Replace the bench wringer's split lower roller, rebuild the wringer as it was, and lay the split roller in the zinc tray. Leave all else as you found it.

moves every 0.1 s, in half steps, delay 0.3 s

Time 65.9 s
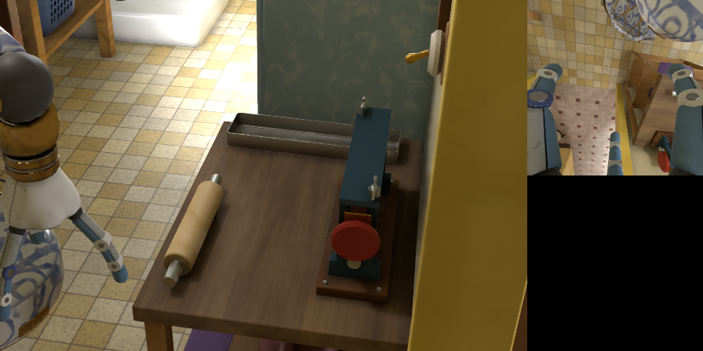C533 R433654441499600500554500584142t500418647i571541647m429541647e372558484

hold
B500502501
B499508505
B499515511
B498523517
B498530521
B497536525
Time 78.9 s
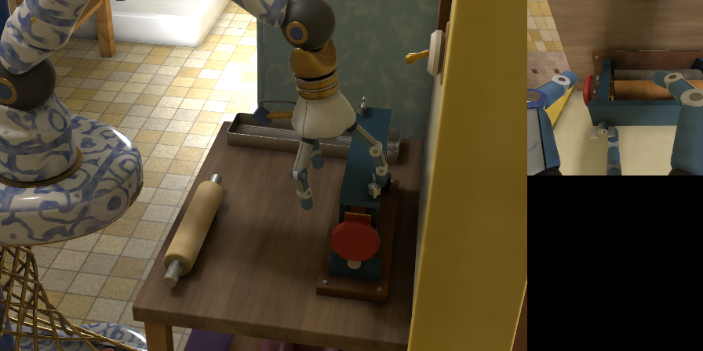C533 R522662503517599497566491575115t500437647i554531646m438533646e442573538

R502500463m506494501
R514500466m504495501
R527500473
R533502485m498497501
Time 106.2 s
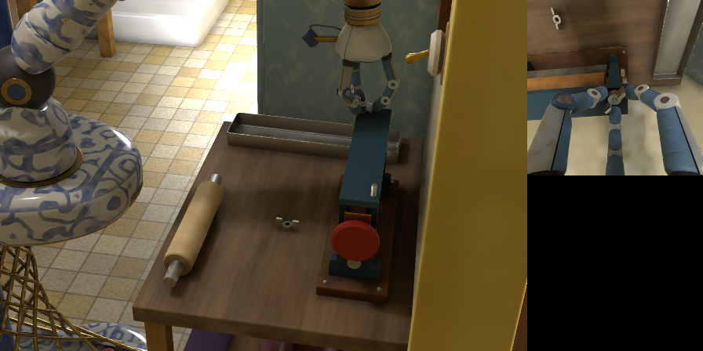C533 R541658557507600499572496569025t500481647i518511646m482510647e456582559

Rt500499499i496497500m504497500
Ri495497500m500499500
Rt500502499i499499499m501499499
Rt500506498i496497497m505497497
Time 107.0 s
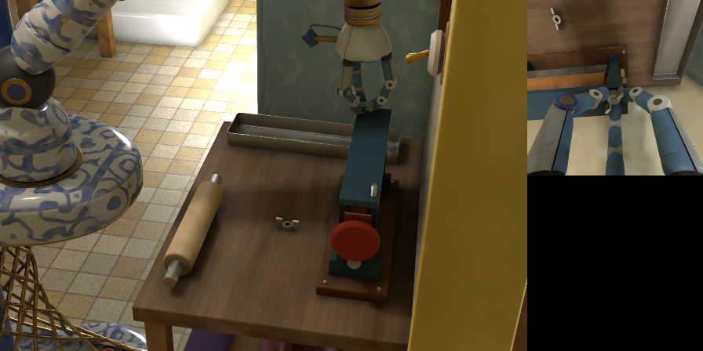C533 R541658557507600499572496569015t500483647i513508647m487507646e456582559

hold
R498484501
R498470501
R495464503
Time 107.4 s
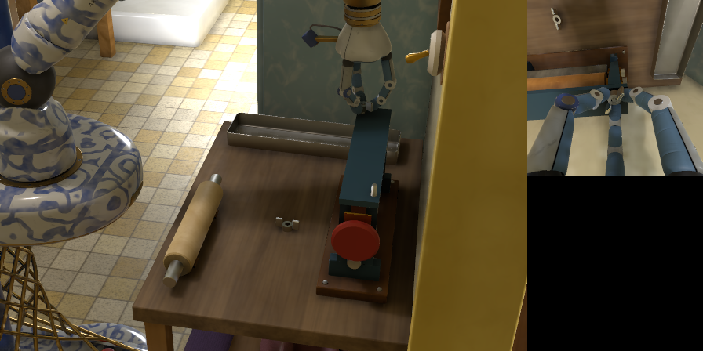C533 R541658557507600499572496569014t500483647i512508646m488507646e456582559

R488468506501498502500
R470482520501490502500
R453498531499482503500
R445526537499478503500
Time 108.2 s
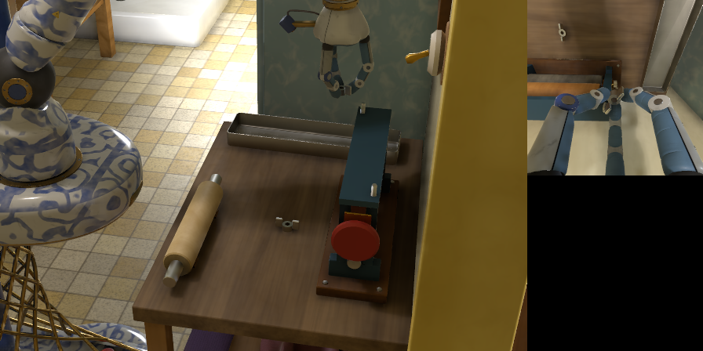C533 R530655564506600499563497578014t500483647i512508646m488507646e448576560

R472602519500468504500
R473602518500470504500e526522511
R477594516499472503500m506496497
R481570512499476503500
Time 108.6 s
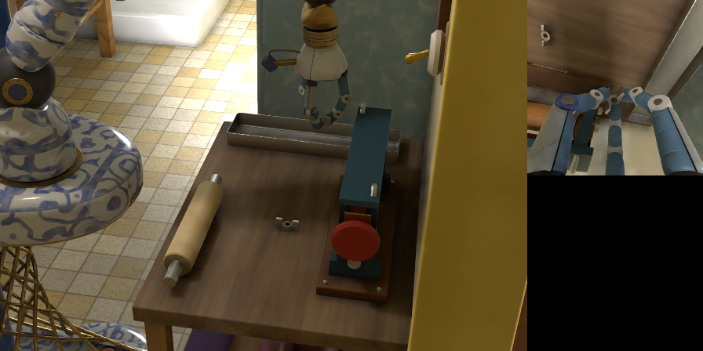C533 R522675570502600500541499591013t500483646i512508646m488506646e448575560

R488544506501482502500
R493528504500490500500
R496526505t500505498i496495498m503497498
R497526504500500500500
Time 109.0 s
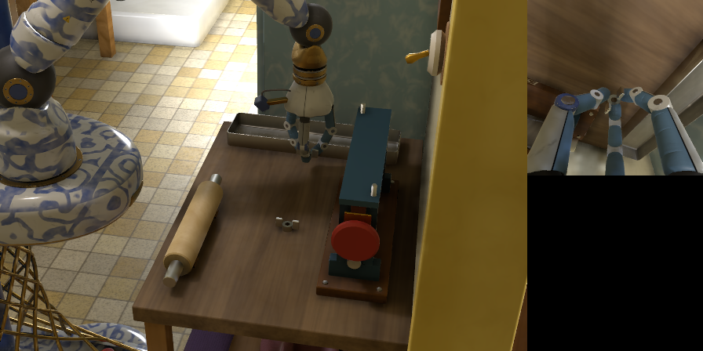C533 R518693573500600500523500597013t500483646i512508646m488506646e453580562

R498526501
R497526499
R497524499
R500514500
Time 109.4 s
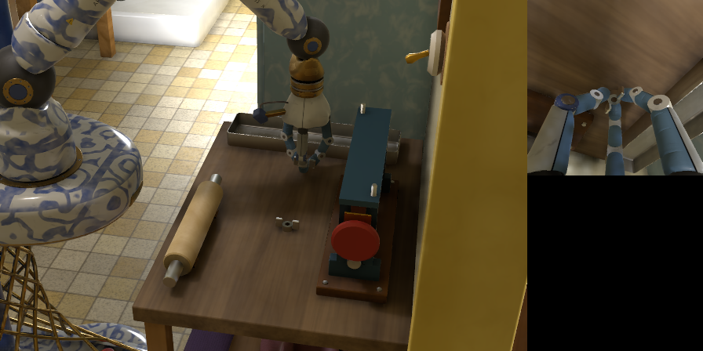C533 R517699573500600500520500598014t500483647i513508647m488506646e455582563

hold
R500500500
hold
Rt500505498i497496498m502498499
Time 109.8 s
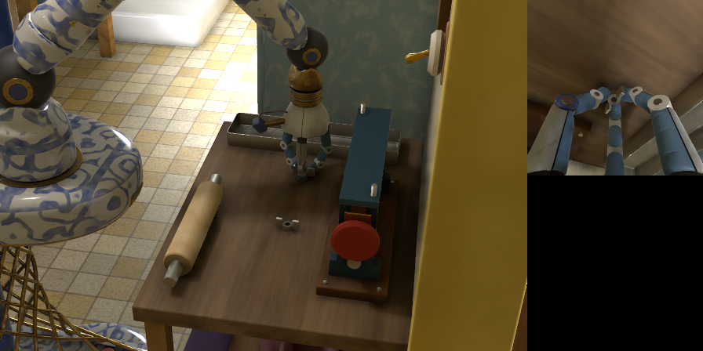C533 R517703573500600500520500598014t500483647i513508647m488506646e457584563

Rt500502499i499499499m501499499
Rt500499500i501500500m499500500
Rt500498500i501501500m499500500
Rt500498500i502501500m498501500
Rt500498500i502501500m498501500
Rt500495500i506503500m494504500
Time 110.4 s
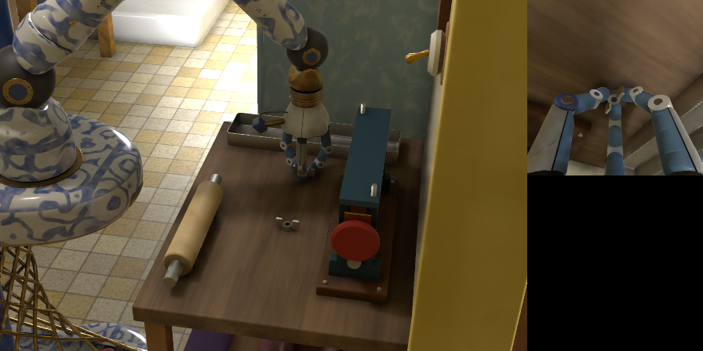C533 R517703573500600500520500598015t500482647i513508647m488507646e457584563

Rt500494500i507504500m492505500
Rt500496500
hold
R500494500
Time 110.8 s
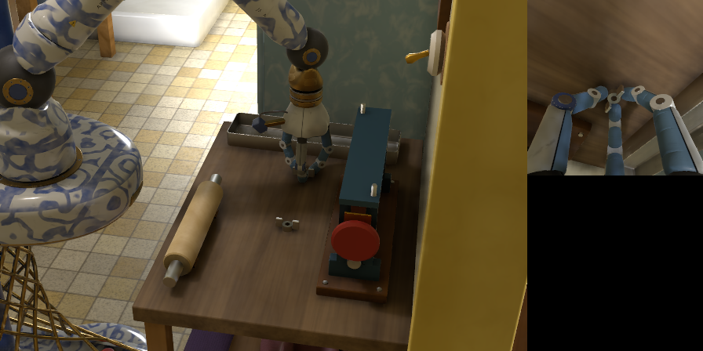C533 R517703573500600500520500598021t500479647i516509647m485508646e457584563

R500470500
R499442498
R502418495
R505404488500504500500t500498500i502501500m498501501
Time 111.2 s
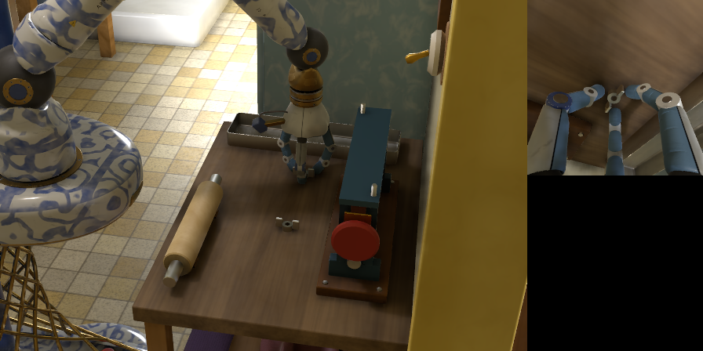C533 R517702573500600500520500598033t500475647i521513647m479512646e457584563

R507400483500514500500t500492500i507504500m493504501
R509400478500522500500t500487500i512506500m489507501
R511402472500524500500t500483500i515508500m485509500
R514402466500524500500t500483500i516509500m484509500
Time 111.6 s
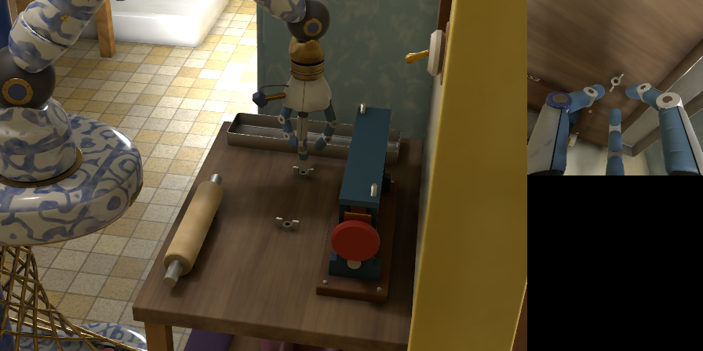C533 R517687572500600500521500598034t500475647i522513647m478512646e450578561

R520412452500524500500t500482499i516509499m484509499
R525424435499526498500t500485499i514508499m486508499
R533446420501526497500
R538464411501526497500t500496500i505503500m495503500
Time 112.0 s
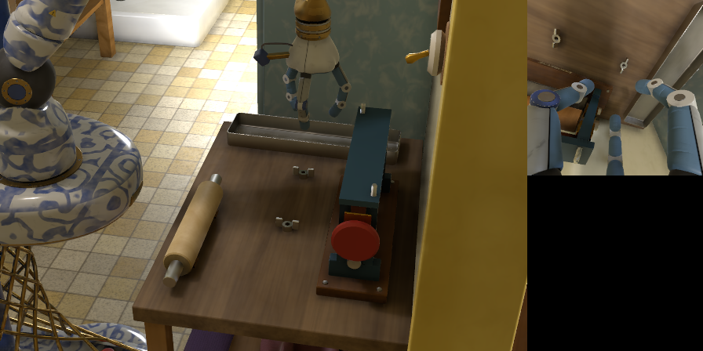C533 R520665567501600500537500593069t500457647i536521647m464521647e443572559

R540484406500524500500
R539496404500522500500
R539500404499522498500
R535504415499520498500
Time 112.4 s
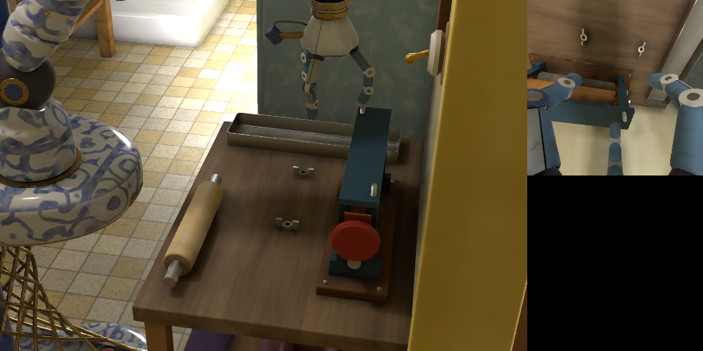C533 R526653551502600500554498584098t500442646i550528646m450529646e445573554

R527516439499514498500
R516526465
R506518486499502498500
R500506496
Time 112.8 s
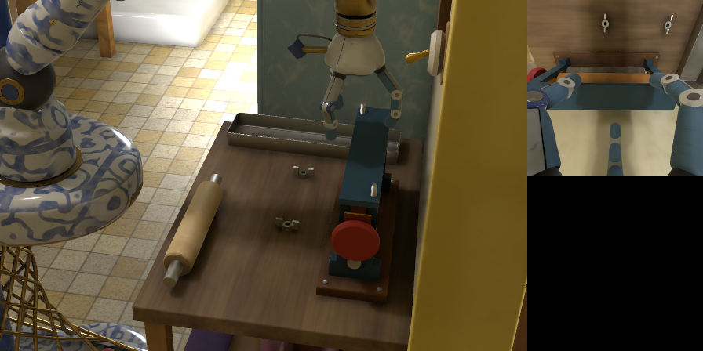C533 R534652531502600500567498575100t500442646i550529647m450529647e453580547

hold
hold
R501508502
R501518502
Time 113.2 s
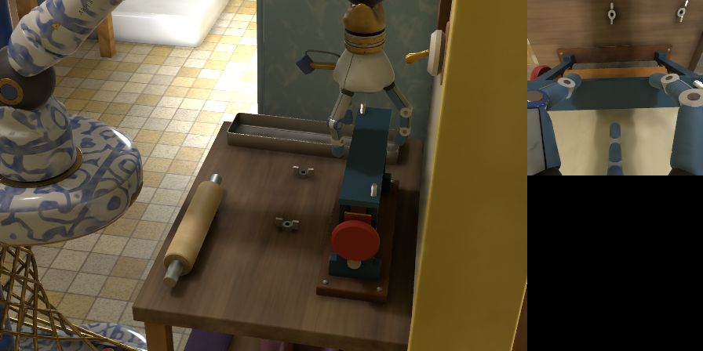C533 R536656526503600500569498572100t500442646i550529647m450529647e455582545

R500526500e505504509
R500530500
R500530500
R500528500
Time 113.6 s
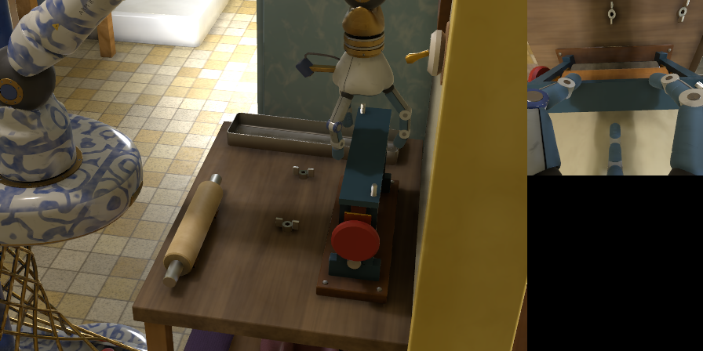C533 R536658526503600500569498573100t500442646i550529647m450529647e456583545

R500524500
R498520501
R500510500
R500502500
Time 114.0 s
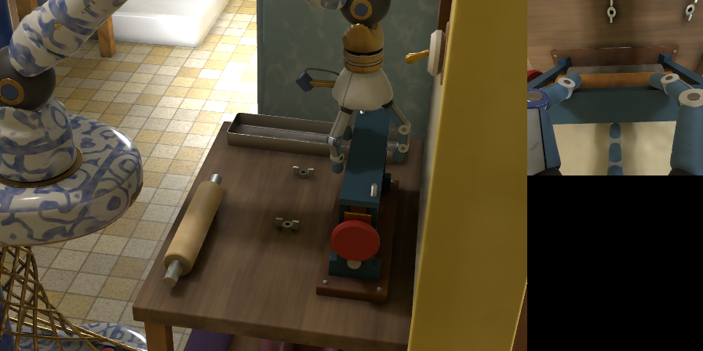C533 R536664526503600500569498573100t500442646i550529647m450529647e457584546

Rt500505500i497499500m502499500
Rt500510500i493496500m507496500
Rt500513500i489494500m510494500
Rt500508500i490494500m510494500
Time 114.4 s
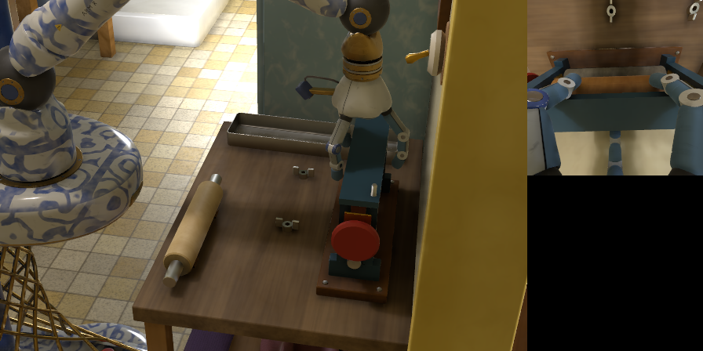C533 R536667526503600500569498573100t500442646i550529647m450529647e457584546

Rt500507500i490494500m510494500
Rt500509500i490494500m510494500
Rt500511500i490494500m511494500
Rt500501499i497499499m503499499
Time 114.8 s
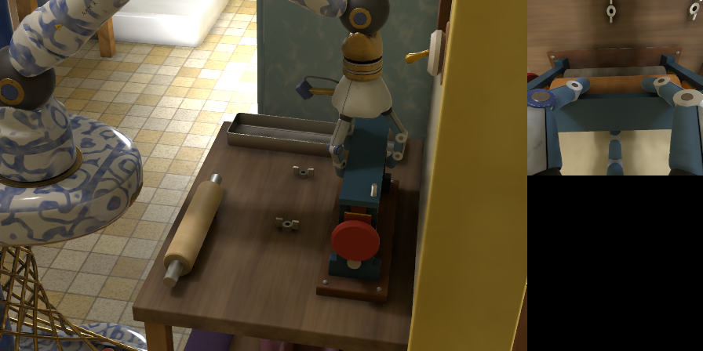C533 R536667526503600500569498573076t500455647i540523647m459523647e457584546

Rt500502499i495499499m507496498
Rt500504499i493499498m510494497
Rt500505499m509494497
Rt500508498i491498498m512492497
Rt500507499
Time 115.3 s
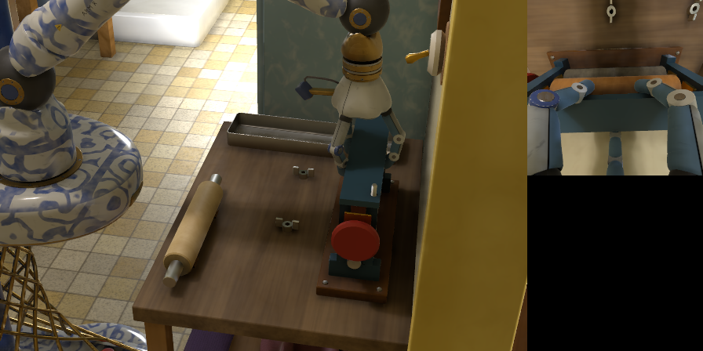C533 R536667526503600500569498573063t500460646i534518646m465520647e457584546

Rm511493498
Ri493500499m510493498
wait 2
R500486500
R500472500i493501499m510492498
R500460500499500498500
R500452500498500496500
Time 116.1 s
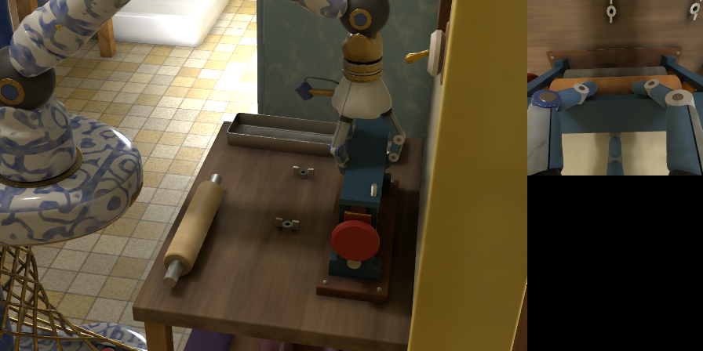C533 R536667526503600500569498573058t500463646i531516646m465520646e457584546

R500442500498500496500i493502499m511492497
R500446500500500496500
R500466500
R498486501499500498500
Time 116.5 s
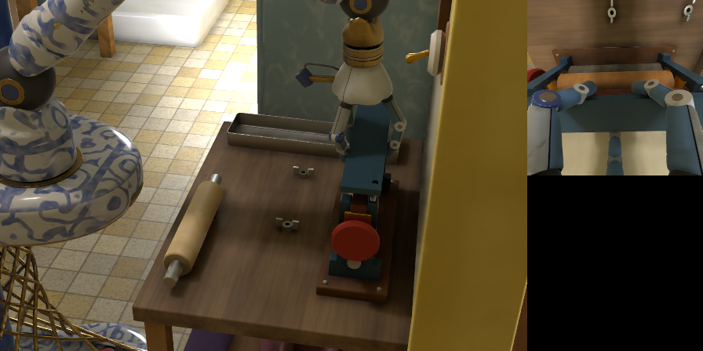C533 R536660526504600499569498573058t500463646i530516646m464520647e456583546

hold
Ri495502500
R496492502
R480494517
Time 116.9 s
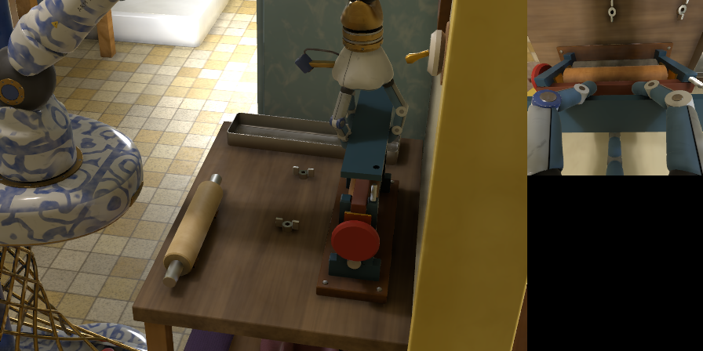C533 R537655526505600499569498573058t500464646i530517646m464520647e454581546

R460494536
R440494555
R432500564500498500500
R430514565
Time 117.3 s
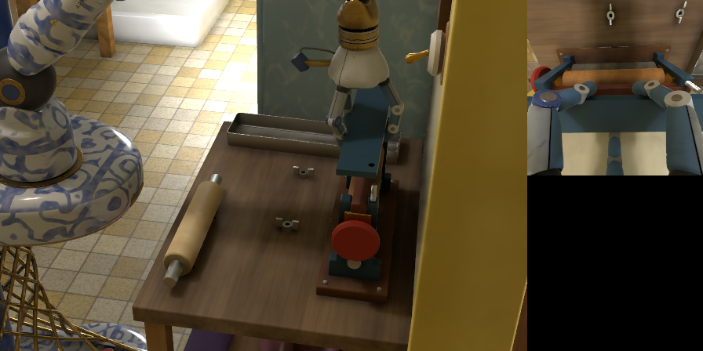C533 R534655529505600499569498573059t500464646i530518646m464520647e453580547

R433530563
R444552553501500502500
R455570543
R468582530
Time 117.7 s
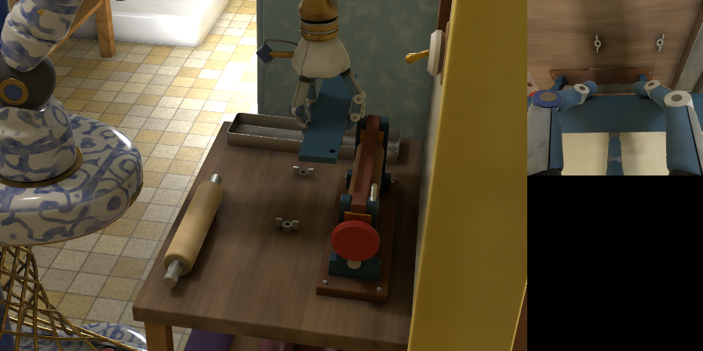C533 R520658542505600498568497573059t500464646i530518646m464520647e441570552

R477588521501498502500
R483588515
R486584512
R488568508
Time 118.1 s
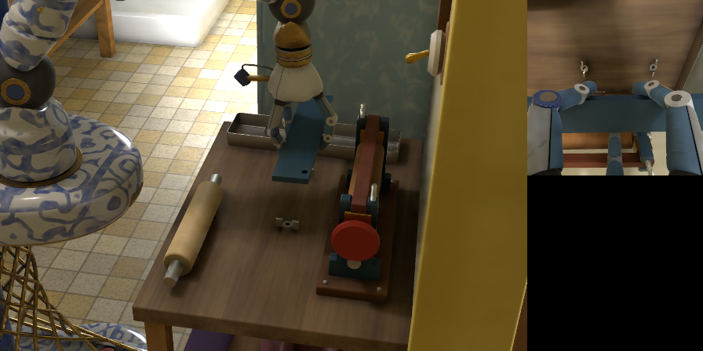C533 R511675550504600499568498573059t500464646i530518647m464520647e438569555

R493548504
R496524502
hold
hold
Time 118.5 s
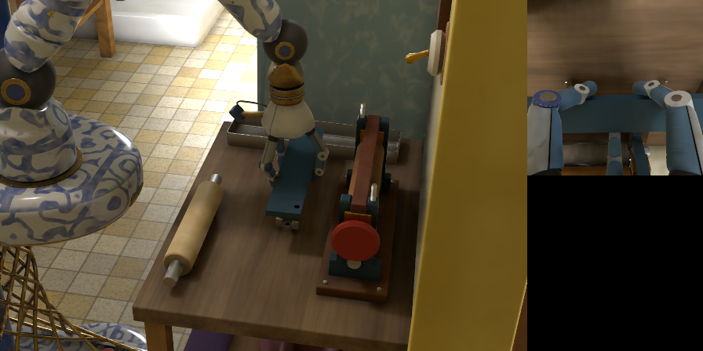C533 R509692553503600499568499574059t500464646i530518647m464520647e445574556

hold
R497502499500500500500
R497512499501500502500
R499522498
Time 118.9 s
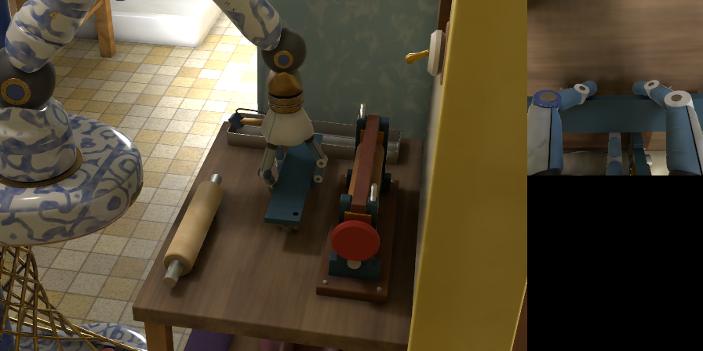C533 R508695553504600499568498574059t500464646i530518647m464520647e447575556

R500524500
R500520500
R498516501500500500500
hold
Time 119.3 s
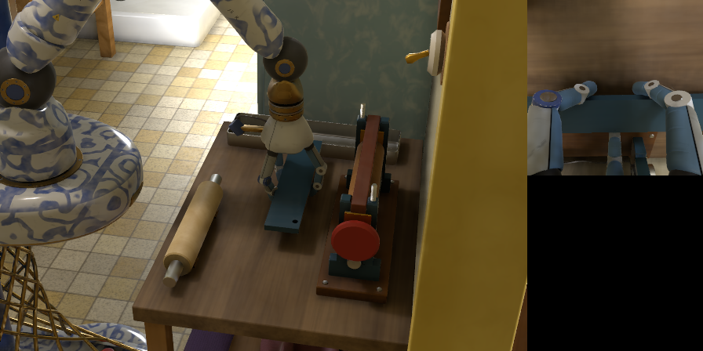C533 R508699553502600500568499574059t500464646i530518647m464520647e450577556

R500498500
Rt499504499i494501498m513493497
hold
R497500499t500503499i495501499m510495498
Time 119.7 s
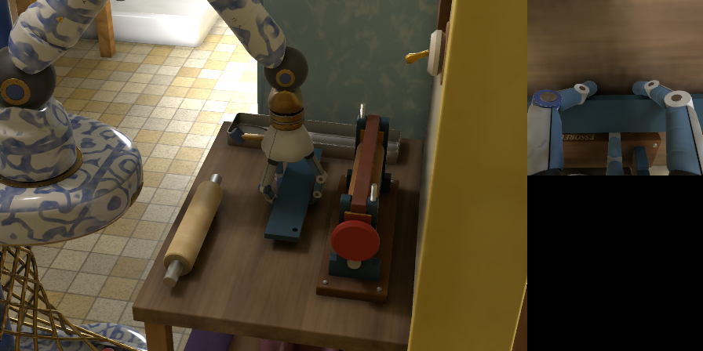C533 R508703553502600500568499574059t500464646i530518646m464520647e452579556

Rt500501500i499500500m503498500
Rt500499500i501500501m499500500
R500498500t500498500i502501501m499500500
Rt500497500i503501501m499500500
Rt500497500i503502500m499500500
Rt500493500i508505500m496502499
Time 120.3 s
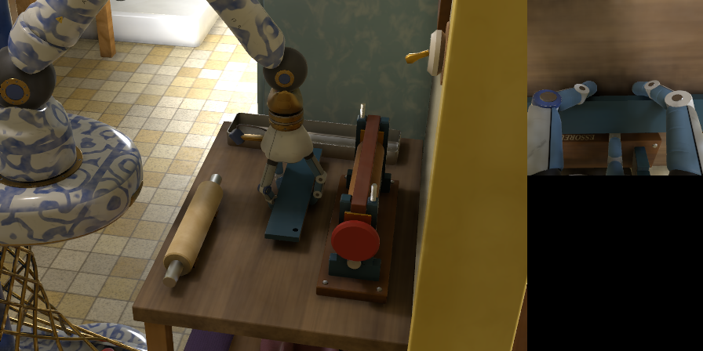C533 R508703553502600500568499574061t500463646i530517646m462521647e452579556

Rt500487500i515509500m490506499
Rt500484500i521513499m486509499
Rt500486501i520512499
Ri516509498m495504500
Rt500496500i503501500m500501500
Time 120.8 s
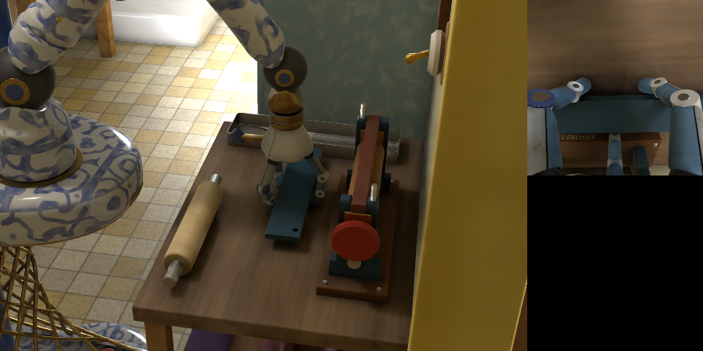C533 R508703553502600500568499574080t500452646i540523647m456525647e452579556

R500494500i497498501m501499500
R500468500i495497501
R501440497t500504500m502498500
R507424492t500510500i493496500m507496500e462472504
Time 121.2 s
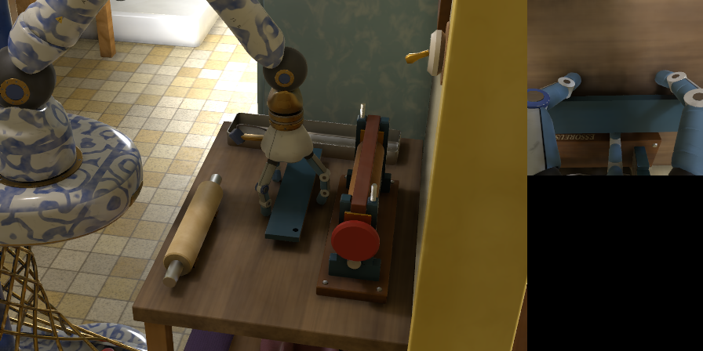C533 R508703553502600500568499574106t500441647i556532646m448530646e452579556

R515420486t500510500i489494500m511494500
R519424484499500498500t500507500i489494500m511494500
R521428480t500504500i489494500m511494500
R523430479t500503500i489494500m510494500
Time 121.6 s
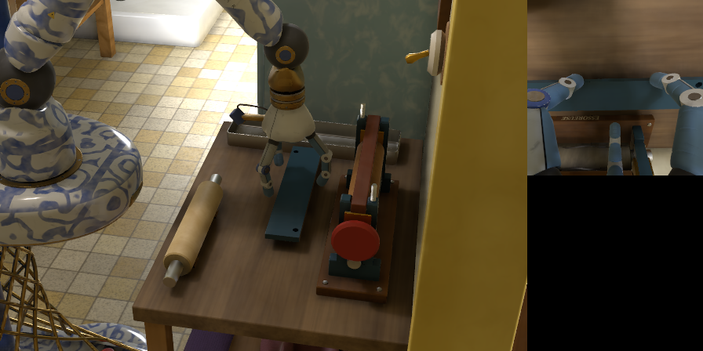C533 R509690552503600500568498574093t500448647i549528646m452527646e447574556

R525430478500498500500t500508500i490494500m509495500
R528432475t500512500i496497500m504498500
R530434471i496497500m503498500
R536442466499500498500t500502499i495497499m505497499
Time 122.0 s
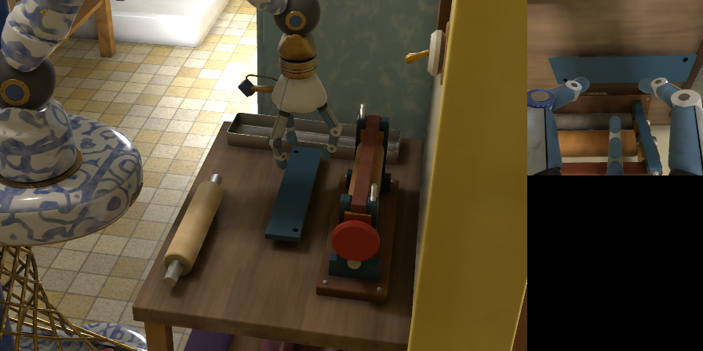C533 R514675547504600499568498574069t500454647i536521646m465520646e441571555

R542448463t500502500i498499500m502499500
R548458458499500498500t500503500i498499500m502499500
R551468454t500507499i495497499m505497499
R553474450t500501500i499500500m501500500
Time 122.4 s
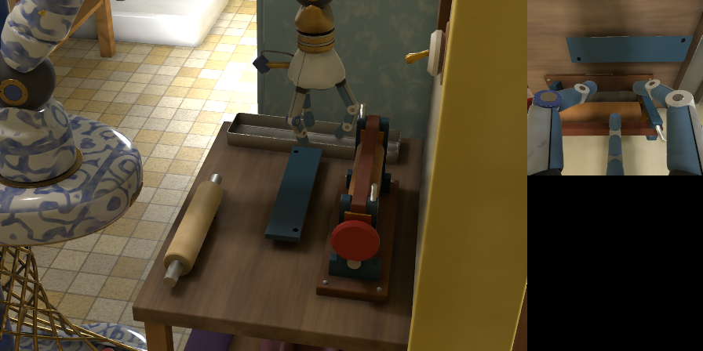C533 R521661541504600499567498574054t500463646i530517646m470517646e441571552

R553480450499498498500t500498500i501501500m498501500
R543498460t500497501i503502501
R529514474
R516514487
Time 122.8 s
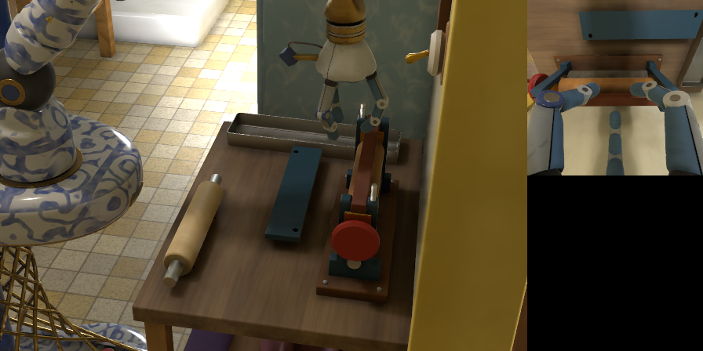C533 R532654531505600499567498574048t500467646i528516646m473516646e449576548

hold
hold
hold
R502508499
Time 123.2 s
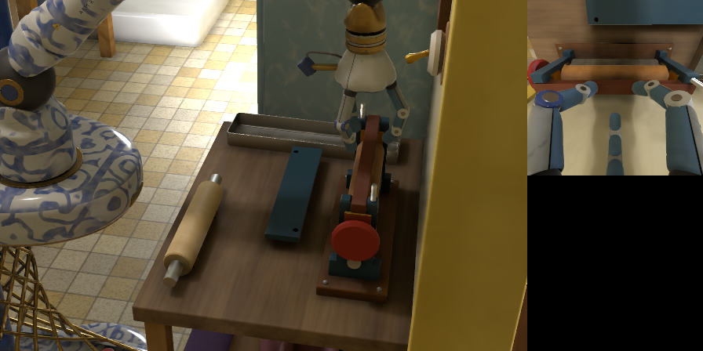C533 R538656526505600499566498575054t500465647i530517647m470517646e455582545

R502516499501500502500
R503524501
R503528501501500502500
R500528500
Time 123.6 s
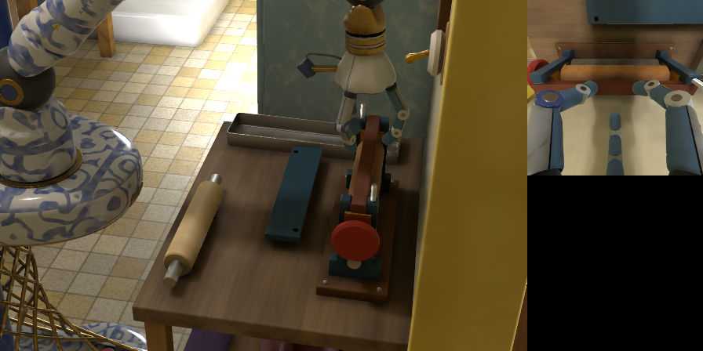C533 R538657526505600499566498575054t500465647i530517647m470517646e456583545

R499524498501502502500
R500522500
R500518500500500504500
R500510500
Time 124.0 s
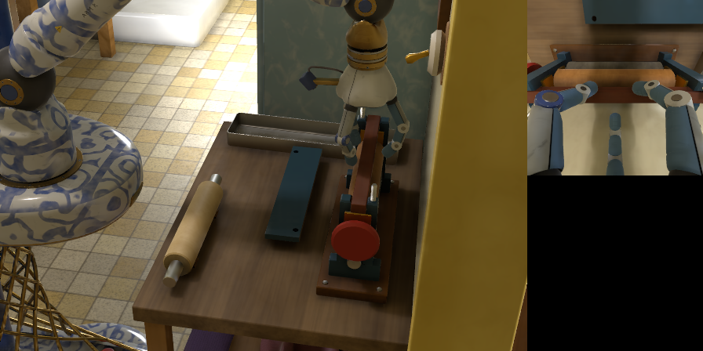C533 R538663526504600499566498575054t500465647i530517647m470517646e457584545

hold
R500500500
Rt500503500i498499500m501499501
Rt500509500i493496500m506496501
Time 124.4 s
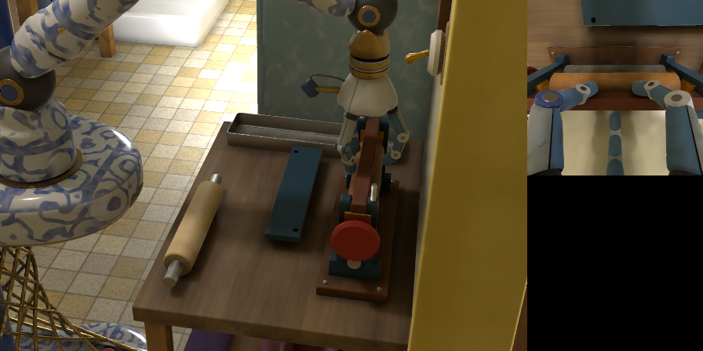C533 R538666526501600500567499575054t500465647i530517647m470517646e459586544

Rt500512500i490494500m510494500
Rt500512500i489494500m511494500
Ri490494500m511494500
Rt500502498i498499498m502499498
Rt500504497i496498496m505497496
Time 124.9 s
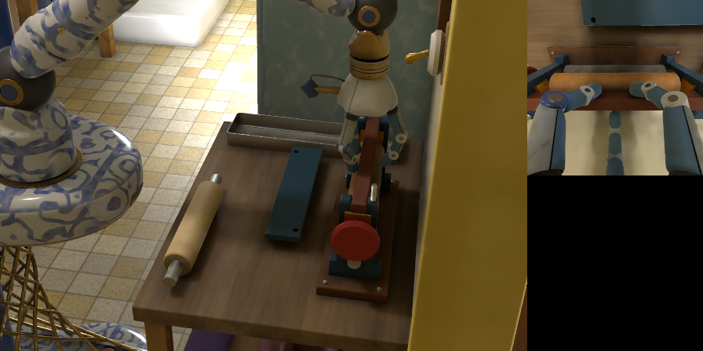C533 R538666526501600500567499575041t500473647i525514647m474514647e459586544

Ri495499496m506497495
Rt500505498m506496497
Rt500505498i496500499
Rt500507498i494500499m507495497
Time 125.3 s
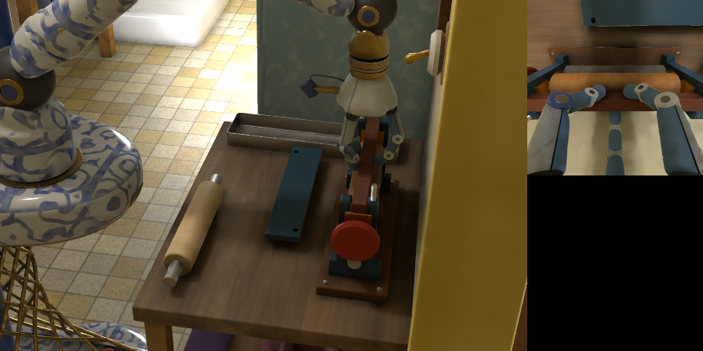C533 R538666526501600500567499575030t500477646i520510646m480512646e459586544

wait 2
R500486500501500497500m508494497
R500474500
R500460500498500496500
R500450500498500496500
R496440500498500492500t500503498i496499498m507496497
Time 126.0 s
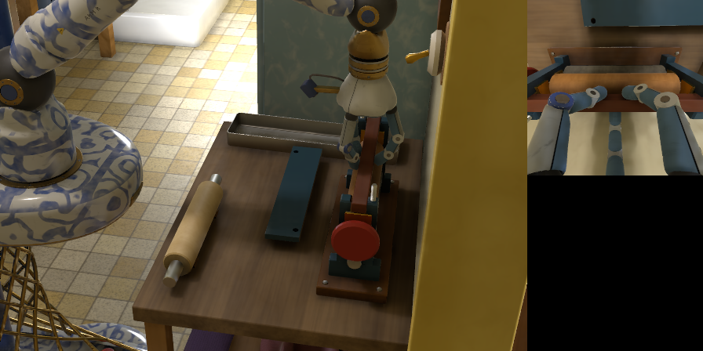C533 R538666526502600500567499575027t500479646i518509645m480512646e459586544

R493436504498500487500t500502499i497499499
R477446521497500490500t500503499i496499499
R461466538i495500498m509495496
R446506552t500504498i494500498
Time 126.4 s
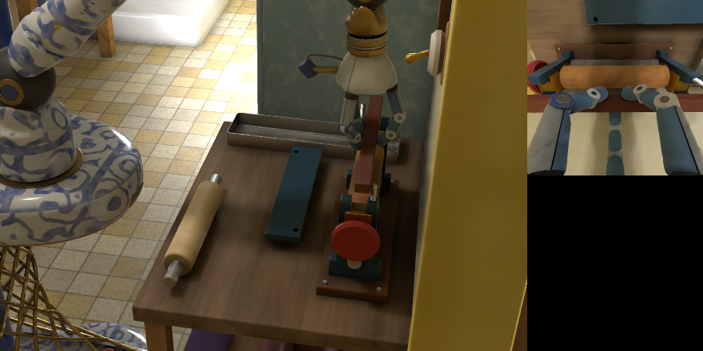C533 R538655526506600499567497574026t500480645i517509645m479512646e455582545

R441544557502500504500
R445570555503500505500m509494496
R450584548502500508500t500503499
R455590543502500508500e502498521
